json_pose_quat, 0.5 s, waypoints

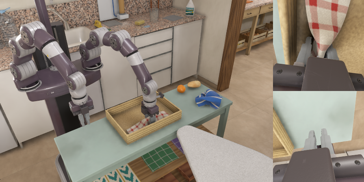R 462 -32 156, -1 0 -100, -2 -100 0, 15. L 514 302 25, -1 0 -100, -100 1 1, 32. Base. Camera 1292 -233 844, -72 43 -55, 54 84 -5
{"right": {"position": [0.462, -0.032, 0.156], "rotation": [0.002, 1.000, -0.009, -0.004], "gripper": 0.015}, "left": {"position": [0.514, 0.302, 0.025], "rotation": [0.001, 0.704, -0.710, -0.003], "gripper": 0.032}, "base": [0.000, 0.000, 0.000]}

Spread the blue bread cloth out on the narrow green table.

{"left": {"position": [0.514, 0.300, 0.052], "rotation": [0.002, 0.708, -0.706, -0.003]}}
